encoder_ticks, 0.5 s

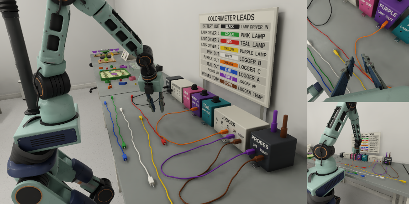R joints 59 25 53 128 7 27 -73, 451 15 876, 23 35 -91, 84 -55 0, 30. Torso joints 283. Base. Camera 160 -967 1266, 25 91 -33, 95 -29 -7
2724,2329,2652,3504,2124,2353,1214,30,283,0,0,2048

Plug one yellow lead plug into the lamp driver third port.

2651,2356,2705,3551,2081,2347,1157,30,283,0,0,2048
